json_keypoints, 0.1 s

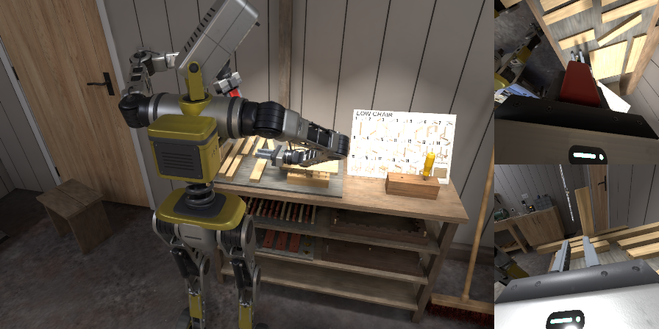R 419 -95 887, 8 100 0, 100 -8 0, 24. L 426 -3 1110, -2 -36 -93, 86 -48 16, 42. Base. Camera -807 -407 1620, 81 25 -53, 26 -96 -4
{"right": {"points": [409.6, -214.7, 886.8, 397.0, -93.3, 886.9, 441.0, -96.8, 886.9]}, "left": {"points": [429.1, 40.6, 1222.0, 453.0, -17.4, 1115.2, 399.7, 12.1, 1105.1]}, "base": [0.0, 0.0, 0.000]}

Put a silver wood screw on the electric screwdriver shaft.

{"right": {"points": [409.3, -214.4, 887.2, 396.6, -93.0, 887.2, 440.7, -96.5, 887.3]}, "left": {"points": [417.8, 67.0, 1231.8, 450.9, 13.2, 1126.5, 406.0, 35.6, 1113.7]}}
